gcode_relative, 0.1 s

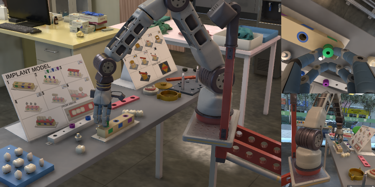R 715 324 66, 8 1 -100, -14 99 -1, 17, tips 18 -16 146, 18 17 146, -18 5 142, -18 -5 142. Base. Camera 82 1786 826, 28 -88 -37, -95 -30 0

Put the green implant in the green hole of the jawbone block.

G91 G1 X-1.5 Y-3.7 Z0.0 A-0.1 B-0.2 C-12.2 S2.2
